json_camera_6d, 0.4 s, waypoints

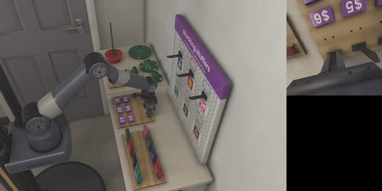R 32 101 1527, 0 71 70, -24 -68 69, 15. Base. Camera 1177, 0 -71 -71
{"arm": {"position": [0.032, 0.101, 1.527], "rotation": [-0.972, 0.167, -0.166, -0.236, -0.683, 0.691], "gripper": 0.015}, "base": [0.000, 0.000, 0.000]}

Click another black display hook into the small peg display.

{"arm": {"position": [0.050, 0.062, 1.465], "rotation": [-0.934, 0.356, 0.018, -0.247, -0.684, 0.687], "gripper": 0.000}, "base": [0.000, 0.000, 0.000]}
